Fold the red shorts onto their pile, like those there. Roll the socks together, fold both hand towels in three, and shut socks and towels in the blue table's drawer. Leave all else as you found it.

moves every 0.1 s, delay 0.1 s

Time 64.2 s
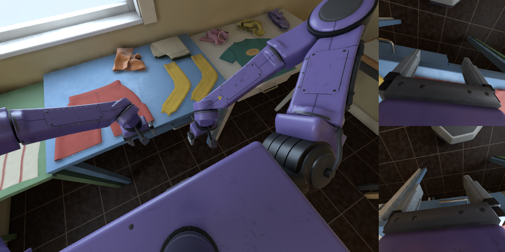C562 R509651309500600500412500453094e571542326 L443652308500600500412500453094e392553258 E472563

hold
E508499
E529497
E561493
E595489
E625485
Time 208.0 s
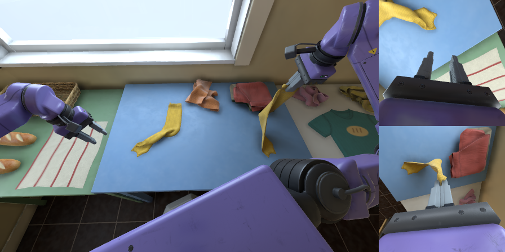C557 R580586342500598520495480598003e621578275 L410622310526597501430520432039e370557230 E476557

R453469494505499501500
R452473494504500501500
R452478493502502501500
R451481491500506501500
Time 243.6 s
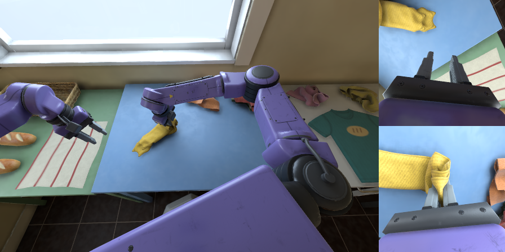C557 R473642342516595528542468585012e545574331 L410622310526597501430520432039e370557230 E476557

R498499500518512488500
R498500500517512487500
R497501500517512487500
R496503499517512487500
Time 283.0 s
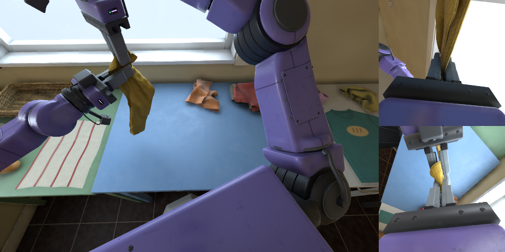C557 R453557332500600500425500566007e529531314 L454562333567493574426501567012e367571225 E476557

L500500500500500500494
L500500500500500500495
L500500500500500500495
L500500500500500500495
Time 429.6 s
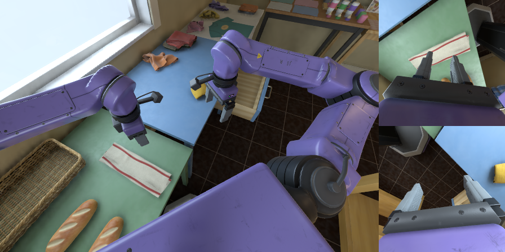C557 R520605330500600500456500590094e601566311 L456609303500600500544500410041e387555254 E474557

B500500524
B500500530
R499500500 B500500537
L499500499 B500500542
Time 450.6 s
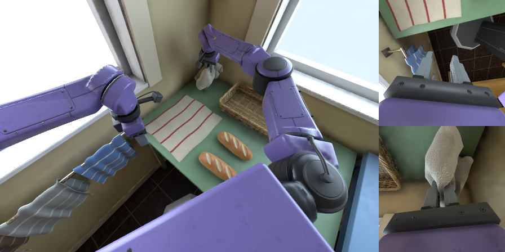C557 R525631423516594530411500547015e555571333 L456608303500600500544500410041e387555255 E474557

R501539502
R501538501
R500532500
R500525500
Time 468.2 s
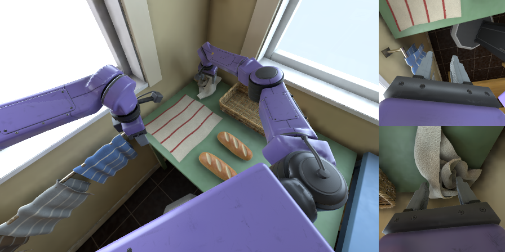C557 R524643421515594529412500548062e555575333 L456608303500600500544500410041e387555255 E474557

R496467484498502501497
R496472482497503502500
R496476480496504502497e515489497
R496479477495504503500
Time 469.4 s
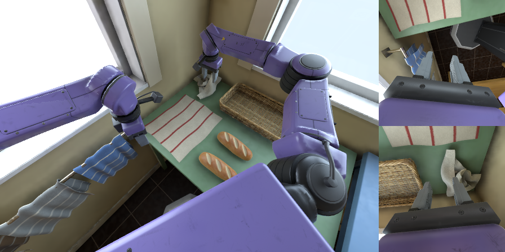C557 R522623394509599514420499559045e576564327 L456609303500600500544500410041e387556255 E474557

R502495457494504503500
R502496463495504503500
R502499471496503502500
R501500481
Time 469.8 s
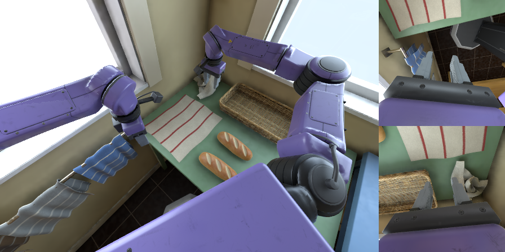C557 R523621382506599508422499563045e584564324 L456609303500600500544500410041e387556255 E474557

hold
hold
R500500499
hold
hold
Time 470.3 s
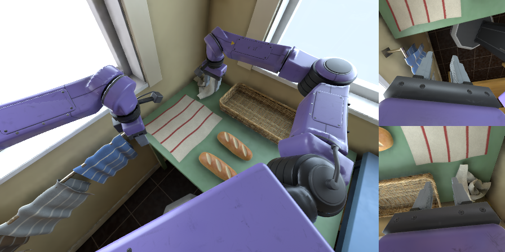C557 R523621379505600507423500563045e585564323 L456609303500600500544500410041e387555255 E474557

R501501496 L506502502500499500500
R503503491499501501500 L512506504500497500500
R505507484 L521510507500495500500
R508510479499502502500 L528515509501494500500
R510514474499501502500 L533519510501492501500
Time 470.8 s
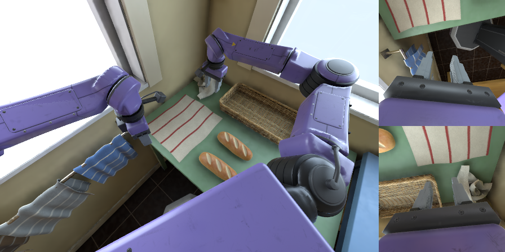C557 R524622377505600507423500564045e587564322 L459610304500600500546500411041e389556257 E474557

R510516472499502502500 L536522511501491501500
R510518472498502502500 L536525511501491501500
R509519473498502503497 L535526511501491500500
R508520475498502503500 L532528509501491500500
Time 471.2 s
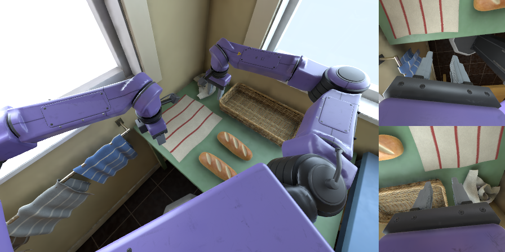C557 R527627368503600505424498566045e595568317 L471618308499600501555502416041e400560267 E474557

R508521477 L529529508501490500500
R507522481498502502500 L526530506501490500500
R507523484499502503500 L523531504501490500500
R506524488 L520531502501490500500
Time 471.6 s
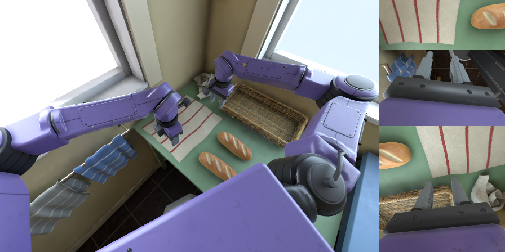C557 R529633362500600504425498567042e599570313 L479626310498600501562502422041e406565271 E474557

R505525490499501502500 L517532501501491500500
R505526492 L514533499501492501500
R504528494 L511534497501493500500
R504530495 L508536495501495500500
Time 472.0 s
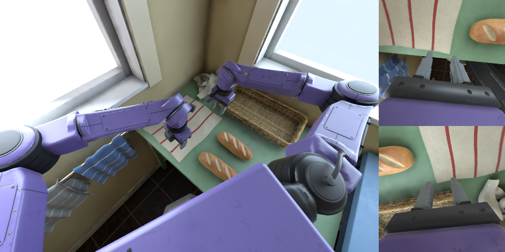C557 R531642358498600503427497568042e601572311 L486637311498600502571503429041e412572274 E474557

R504532496 L506538495
R503532497 L505540495
R502532498e497509502 L504540496
R501530499 L503538497500500500500
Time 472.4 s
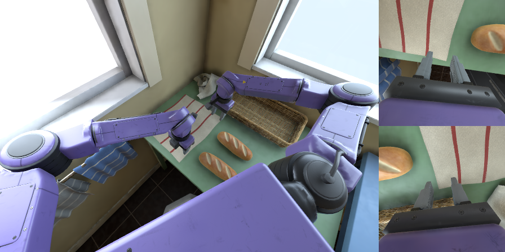C557 R532651357498600503427497568042e601574311 L488648309498600502573504432041e413578275 E474557

R501528499 L501535498
R500522500 L500528499
R500517499 L500522499
L500513500
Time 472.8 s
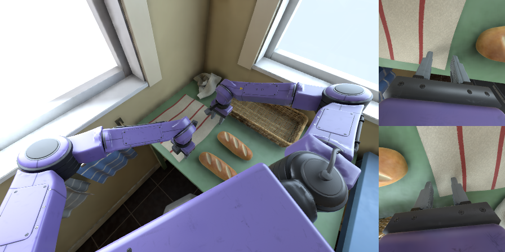C557 R533660356498600503427497568042e600576312 L488659309497600502573503432041e415584274 E474557

L500507500
R500502500
hold
hold
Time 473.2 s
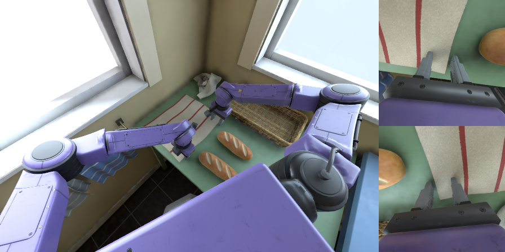C557 R533662357498600503427497568042e599576313 L488662309498600502573503432041e416585275 E474557

hold
R500502500500500501495 L500502500500500500495
R499502501 L499502501
R497502503500500501494 L498502502500500501491
R496502504 L497502504
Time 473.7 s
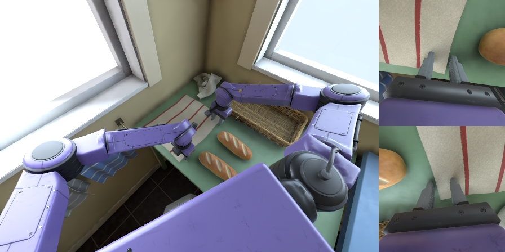C557 R533662357498600502427497568032e599576313 L488662309498600502573503432031e415586275 E474557

R494502505501500500494 L495502505500500501495
R494502506 L494502505
R494502505501500501494 L494502506501499500494
R494502505 L494502506
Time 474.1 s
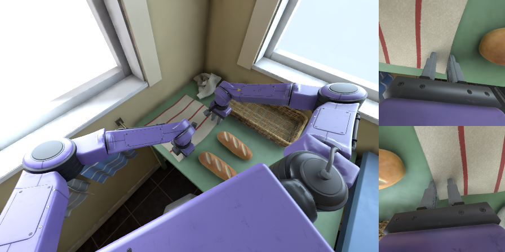C557 R532662357498600502427497568022e598576315 L487662310498600502573503432021e415585275 E474557

R494502505500500501495 L494502505501500500494
R495502505 L494502506500500501500
R495502505501500500494 L494502506500500501494
R495502505 L494502506
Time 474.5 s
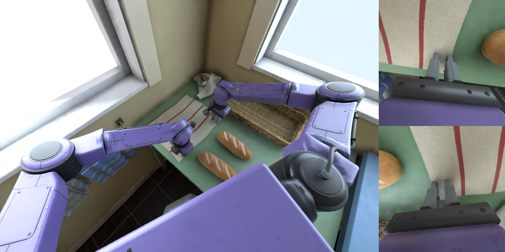C557 R531662358498600502427497568011e597576316 L487662311498600502573503432011e414585275 E474557

R495502505501500501496 L494502506501500501497
R496502505 L494502506
R496502505500500501495 L494502506501500501493
R496502505 L494502506
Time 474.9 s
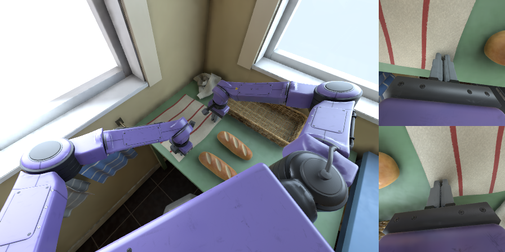C557 R530662359498600502427497568000e596576316 L486662312498600502573503432000e414585275 E474557

R495502505 L494502505
L495502505
hold
hold
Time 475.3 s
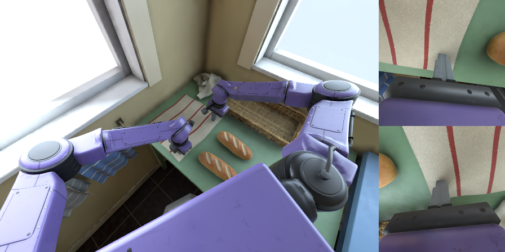C557 R529662360498600502427497568000e595576317 L485662312498600502573503432000e414585275 E474557

hold
R499497501501500500516 L498497502500500501516
R500492500501500501540 L499492501501500501540
R504490497 L504490496
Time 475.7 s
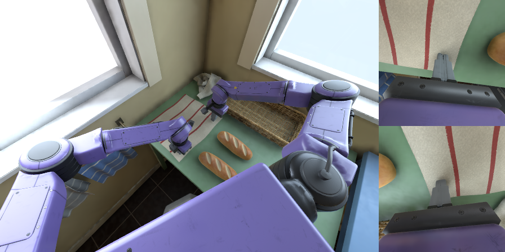C557 R529662360498600503426497568028e596576316 L485662312497600502573504432029e414584274 E474557

R507490493501501501507 L507490493501500501507
R508495492 L508495491
R507501493500500500500 L507501493
R504506496 L504506497
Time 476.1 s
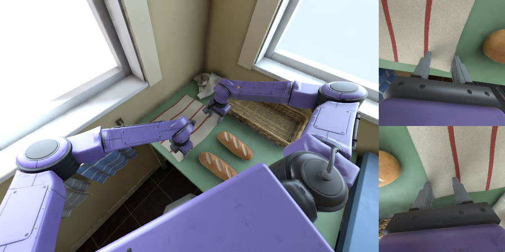C557 R531659358497600504427495568047e599575314 L486659310496600503573505432047e415583275 E474557

R502508498 L502508499
R501509499 L501508499
R500508499 L500507499
L500505499
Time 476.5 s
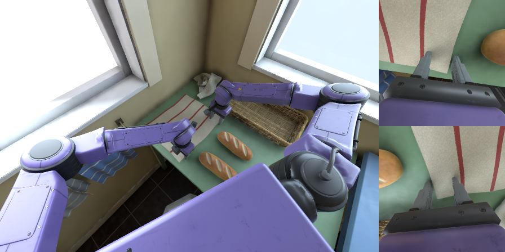C557 R532661357497600503427495568047e599576313 L487661310496600503573505432047e416584275 E474557

hold
hold
hold
R500503500500500500496 L500503500500500500496
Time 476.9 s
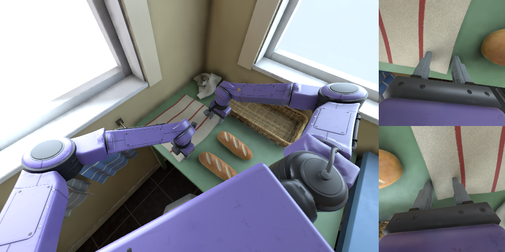C557 R532662358497600503427496568047e599576314 L488662310497600503573504432047e416585275 E474557

R499503500 L499503501
R497503502500501501495 L498503502500500500496
R496503503 L497503503
R495503504501500501495 L496503504500500500495
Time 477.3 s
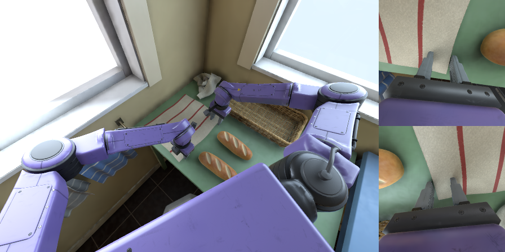C557 R532662358498600502427497568039e598576315 L487662310497600503573504432039e415585275 E474557

R494503505501500501500 L495503504
R494503505501500501495 L494503505501499501495
R494503505 L494503506
R494503505501500501495 L493503506501500501495
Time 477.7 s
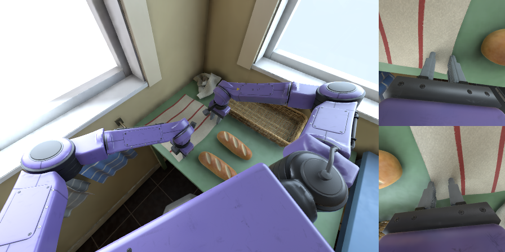C557 R531662359498600502427497568031e597576316 L487662310497600502573504432030e414585275 E474557

R494503505 L493503506
R495503505501500501495 L493503506500500501495
R495503505 L494503506
R495503505501500501494 L494503505501500501495
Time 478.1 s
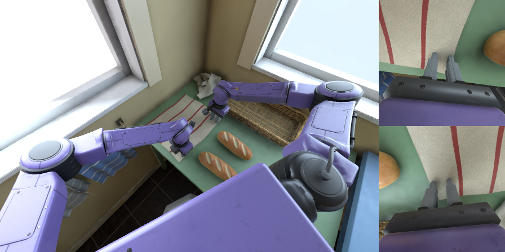C557 R530662359497600502427496568022e596576316 L486662311498600502573503432022e414585275 E474557

L495503506
R496503505501500501495 L494502506501500501495
R495503505 L494502506
R495502505501500500495 L494502506501500501496
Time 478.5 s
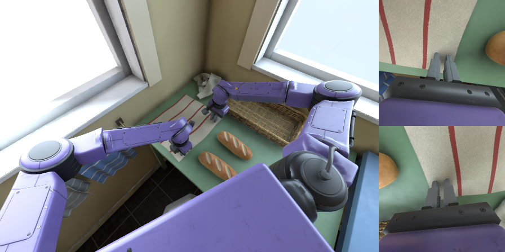C557 R529662360497600503427496568014e596576317 L485662312497600503573504432013e414585275 E474557

R495502505 L494502505
R495502505 L495502505
R496502504500501501500 L495502505
R496502505500501501492 L495502505500500500491
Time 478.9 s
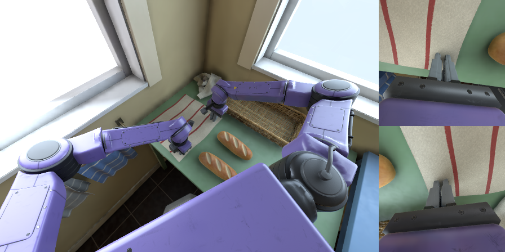C557 R528662361497600503426496568008e595576317 L484662313497600503573504432009e414585275 E474557

R496502504 L494502505
R496502504 L495502505
hold
hold
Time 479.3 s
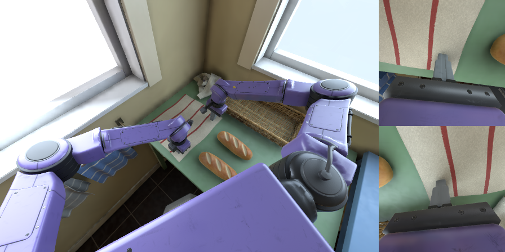C557 R528662361497600503427496568000e594576318 L484662313497600503573504432000e413585274 E474557

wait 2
R500501501500500499500 L499501501500500500500
R501500499499500498500 L501500500499500499500
R502500498498500498500 L502500499498500498500
R503500497497500498500 L503500498498499498500
